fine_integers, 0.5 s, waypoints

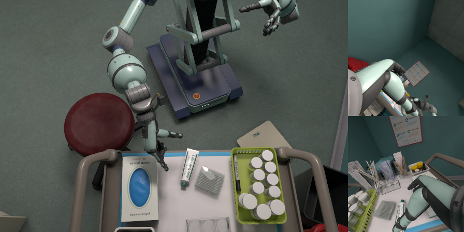R 735 -453 937, 49 56 -67, 70 -71 -9, 72, tips 15 -12 123, 15 106 124, 6 43 74, -10 40 66. L 443 -36 1087, 21 -98 5, -96 -21 -20, 96, tips 15 12 123, 21 -106 124, 4 -106 125, -13 -107 122. Camera 936 -530 1776, -35 14 -93, 37 93 0
73464,-45298,93739,-23894,-9308,-10123,7174,1511,-1227,12300,1548,10552,12379,594,4343,7402,-1018,4001,6610,44295,-3618,108716,12352,-12337,15366,9600,1500,1195,12310,2112,-10563,12425,396,-10616,12531,-1257,-10691,12153

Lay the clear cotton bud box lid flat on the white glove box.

78706,-42553,87801,-25425,-10065,-9384,7161,1492,-1201,12307,1568,10563,12422,594,4342,7392,-1017,4002,6600,44266,-3626,108725,12342,-12342,15375,9600,1500,1195,12310,2112,-10563,12425,396,-10616,12531,-1257,-10692,12153
